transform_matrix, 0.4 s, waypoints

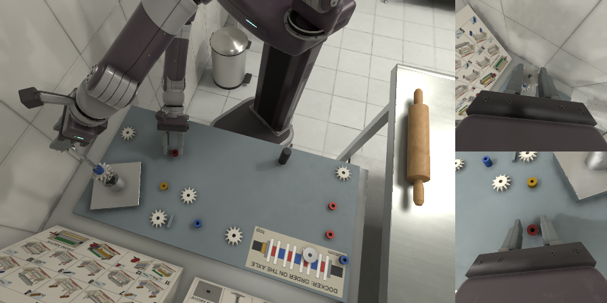R 504 122 42, 49 55 -67, 75 -66 0, 39. L 710 111 356, 63 -39 -67, -53 -85 0, 33. Base. Camera 593 533 849, -26 -33 -91, -80 61 1
right matrix: 0.446 0.747 0.493 0.504 0.506 -0.664 0.550 0.122 0.739 0.004 -0.674 0.042; gripper: 0.039
left matrix: 0.570 -0.526 0.632 0.710 -0.353 -0.851 -0.390 0.111 0.742 -0.001 -0.670 0.356; gripper: 0.033
base: 0.000 0.000 0.000

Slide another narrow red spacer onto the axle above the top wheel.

right matrix: 0.446 0.746 0.495 0.504 0.505 -0.666 0.549 0.121 0.739 0.005 -0.674 0.034; gripper: 0.019
left matrix: 0.565 -0.525 0.636 0.714 -0.352 -0.851 -0.390 0.109 0.746 -0.003 -0.666 0.338; gripper: 0.032
